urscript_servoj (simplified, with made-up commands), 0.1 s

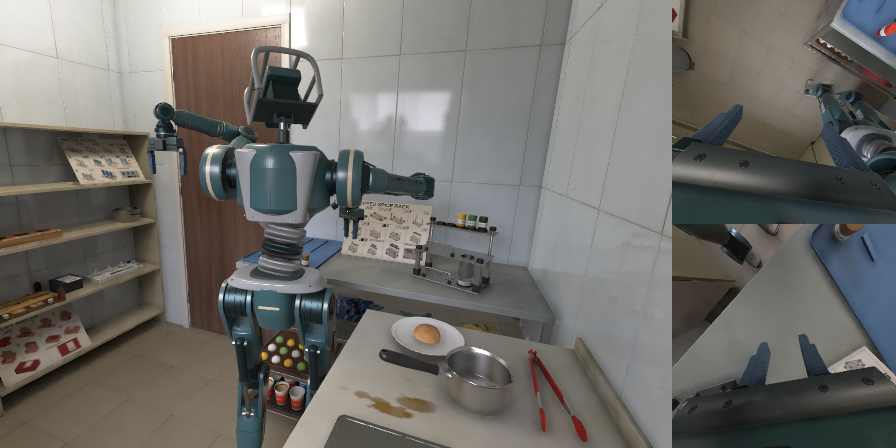R joints 79 52 -90 118 81 -86 -72, 391 -193 165, 0 0 -100, 66 75 0, 41. L joints 110 0 58 122 55 104 47, 154 472 425, 0 0 -100, 0 -100 0, 110. Torso joints 480. Base. Camera -991 -294 519, 97 12 -22, 13 -99 3
right: servoj([1.3873, 0.9002, -1.5651, 2.0590, 1.4063, -1.5064, -1.2509])
right: rq_move(160)
left: servoj([1.9206, 0.0067, 1.0140, 2.1315, 0.9654, 1.8092, 0.8280])
left: rq_move(0)
set_torso([0.480])
set_base([0.000, 0.000, 0.0000])

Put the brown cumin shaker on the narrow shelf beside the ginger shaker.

right: servoj([1.3813, 0.7528, -1.6122, 2.0193, 1.3726, -1.4814, -1.2498])
set_base([0.000, 0.000, 0.0003])
